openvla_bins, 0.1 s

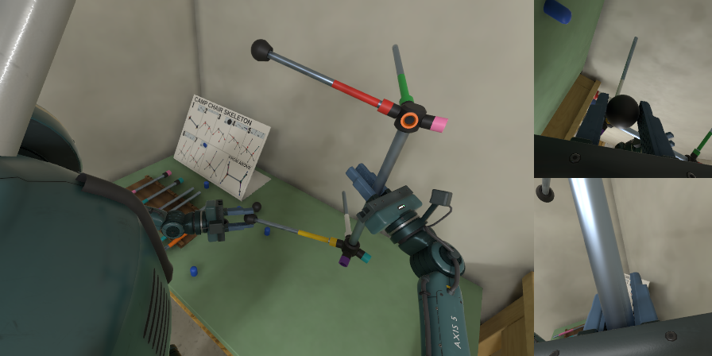R 188 -12 523, -47 -75 47, 86 -27 44, 18. L -50 116 731, 98 -6 18, 1 -94 -35, 34. Base. Camera 677, 8 -78 -61

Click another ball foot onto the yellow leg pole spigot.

128 128 128 128 128 128 1 129 128 127 128 128 128 0 128 128 128
